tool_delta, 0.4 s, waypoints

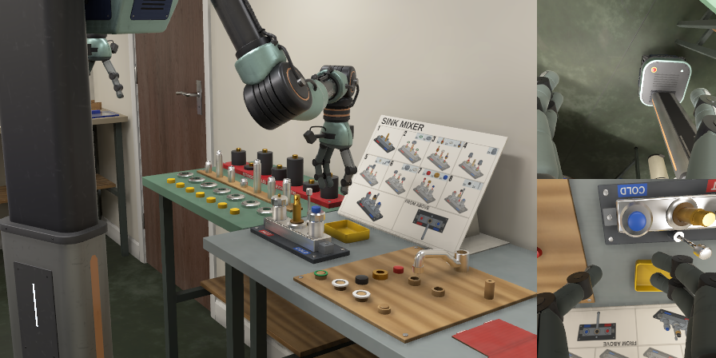R 151 378 1474, 0 100 0, -54 0 84, 49, tips 0 -34 146, 12 33 147, -12 32 147. L -474 209 1869, 0 100 0, 87 0 -50, 126, tips 0 75 145, 12 -74 147, -12 -74 147. Base. Camera 531, 0 24 97, 100 0 0

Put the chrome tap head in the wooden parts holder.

R539654518500500500501t500500500i500500500m500500500 L500499500500500500500 B500500500
